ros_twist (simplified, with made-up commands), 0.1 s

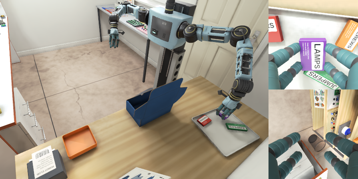R 380 -240 952, 35 45 -82, 18 83 53, 40, tips 19 -28 131, 19 28 131, -19 27 131, -19 -28 131. L 215 672 835, 0 0 -100, -99 17 0, 35, tips 18 25 130, 19 -27 131, -19 -26 131, -19 25 130. Base. Camera 1030 749 1513, -51 -55 -66, -76 64 5

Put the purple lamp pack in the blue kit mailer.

right_twist: {linear: {x: -0.003, y: -0.004, z: 0.000}, angular: {x: 0.00, y: 0.00, z: 0.00}}
right_gripper: {position: 0.040}
right_thumb: {thumb_x: 0.000, thumb_y: 0.000, thumb_z: 0.000}
right_index: {index_x: 0.000, index_y: 0.000, index_z: 0.000}
right_middle: {middle_x: 0.000, middle_y: 0.000, middle_z: 0.000}
right_ring: {ring_x: 0.000, ring_y: 0.000, ring_z: 0.000}
left_twist: {linear: {x: -0.006, y: -0.011, z: 0.112}, angular: {x: 0.00, y: 0.00, z: 0.00}}
left_gripper: {position: 0.021}
left_thumb: {thumb_x: 0.000, thumb_y: 0.000, thumb_z: 0.000}
left_index: {index_x: 0.000, index_y: 0.000, index_z: 0.000}
left_middle: {middle_x: 0.000, middle_y: 0.000, middle_z: 0.000}
left_ring: {ring_x: 0.000, ring_y: 0.000, ring_z: 0.000}
cmd_vel: {linear: {x: 0.000, y: 0.000}, angular: {z: 0.00}}
